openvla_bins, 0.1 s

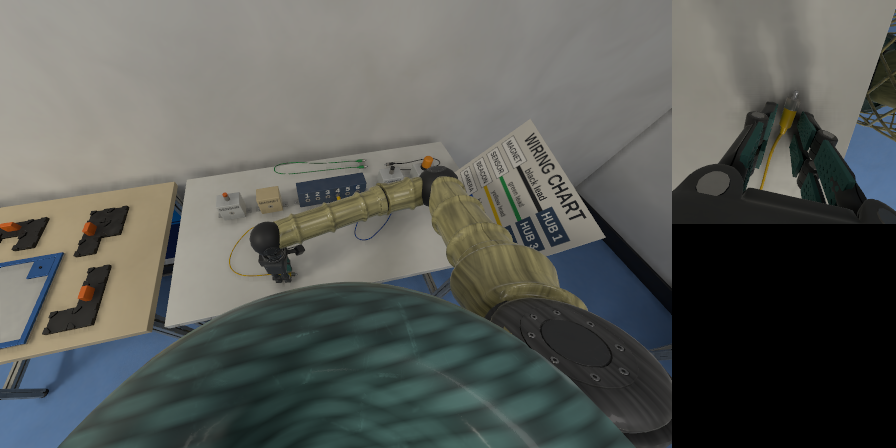R -175 165 822, 0 55 83, 5 83 -55, 28. Base. Head -14 57. Camera 798, 0 -55 -84

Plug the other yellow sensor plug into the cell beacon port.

128 128 128 128 128 128 0 128 128 128 128 128
